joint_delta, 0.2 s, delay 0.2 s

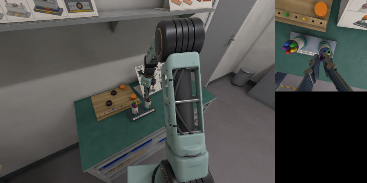R joints -6 33 -5 97 5 50 -54, 546 22 172, 0 1 -100, 79 -61 -1, 11. Torso joints 394. Base. Camera 2 129 735, 72 -5 -69, -7 -100 0

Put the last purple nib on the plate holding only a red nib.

R501506501501500493499497
